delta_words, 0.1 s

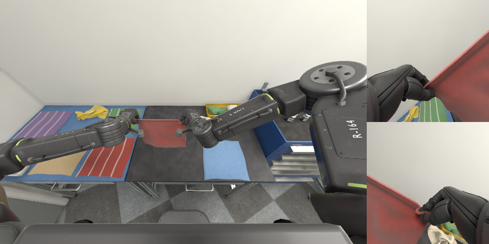R 1 434 367, -34 87 35, 0 -37 93, 0, tips 13 30 105, 22 40 105, 5 40 106, -9 36 47, -18 35 43. L -216 432 368, -5 93 37, 0 37 -93, 0, tips 12 -33 106, 20 -43 106, 4 -42 106, -8 -36 47, -18 -35 43. Base. Head 0 50. Camera 1526, 0 77 64, 100 0 0

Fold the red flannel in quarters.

R near 1 tipaway 0t501519493i495491496m499492495r500500500l500500500 L left 1 near 1 tipaway 0 open 1t502480492i497510496m500508495r500500500l500500500 B500500500 E501500
